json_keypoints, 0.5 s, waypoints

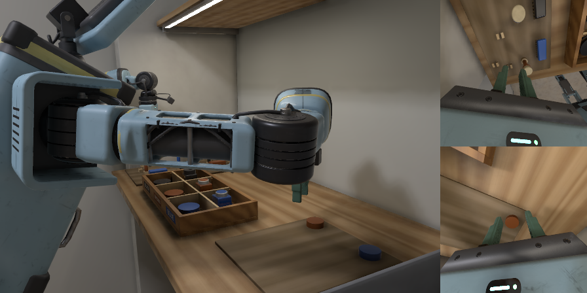R 544 -333 79, 0 0 -100, 92 40 0, 48. L 491 353 154, 0 0 -100, -64 -77 0, 24. Base. Camera -85 -843 358, 59 78 -19, 79 -61 -4
{"right": {"points": [544.4, -333.0, 198.7, 512.9, -346.3, 78.7, 575.4, -318.9, 78.7]}, "left": {"points": [491.3, 353.1, 274.4, 476.8, 336.4, 154.4, 504.9, 370.5, 154.4]}, "base": [0.0, 0.0, 0.000]}

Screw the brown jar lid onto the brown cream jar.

{"right": {"points": [548.1, -374.2, 175.5, 522.6, -397.1, 55.6, 572.6, -350.7, 55.5]}, "base": [0.0, -0.1, 0.000]}
